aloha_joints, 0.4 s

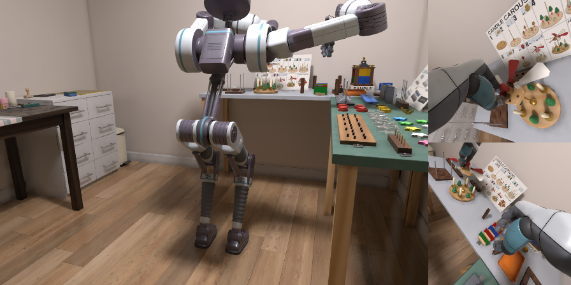R joints 84 107 -31 115 114 -64 -10, 553 -519 1058, 0 0 -100, 91 42 0, 24, tips 21 36 153, 34 80 154, 9 80 154. L joints 152 11 -101 100 80 -104 104, 707 -88 1012, -6 21 -98, -91 -42 -4, 0, tips 22 -43 153, 25 -70 155, 9 -56 79. Torso joints 280. Base. Camera -1491 -496 1032, 91 32 -26, 33 -94 -2
[2.651, 0.196, -1.762, 1.750, 1.402, -1.811, 1.814, 0.00, 0.022, -0.043, 0.153, 0.025, -0.070, 0.155, 0.009, -0.056, 0.079, 1.459, 1.859, -0.546, 2.011, 1.985, -1.118, -0.168, 0.20, 0.021, 0.036, 0.153, 0.034, 0.080, 0.154, 0.009, 0.080, 0.154, 0.280, 0.000, 0.000, 0.000]

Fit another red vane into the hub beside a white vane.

[2.646, 0.267, -1.750, 1.824, 1.310, -1.671, 1.613, 0.00, 0.024, -0.053, 0.150, 0.026, -0.059, 0.151, 0.009, -0.056, 0.079, 1.459, 1.860, -0.547, 2.012, 1.985, -1.117, -0.168, 0.21, 0.021, 0.036, 0.153, 0.034, 0.081, 0.154, 0.009, 0.081, 0.154, 0.280, 0.000, 0.000, 0.000]
